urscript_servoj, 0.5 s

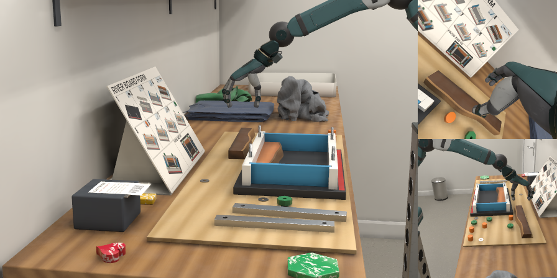R joints 89 34 81 27 0, 88 -673 152, 0 0 -100, 2 -100 0, 66, tips 15 6 124, 21 87 125, 4 87 126. Torso joints 595. Base. Camera 1881 -468 462, -96 -17 -23, -17 99 -1
servoj([1.5526, 0.5993, 1.4131, 0.4797, -0.0009])
rq_move(80)
set_thumb([0.015, 0.006, 0.124])
set_index([0.021, 0.087, 0.125])
set_middle([0.004, 0.087, 0.126])
set_torso([0.595])
set_base([0.000, 0.000, 0.0000])

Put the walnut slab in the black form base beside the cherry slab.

servoj([1.5654, 0.6591, 1.4630, 0.3703, -0.0018])
rq_move(79)
set_thumb([0.015, 0.006, 0.125])
set_base([0.000, 0.000, -0.0008])
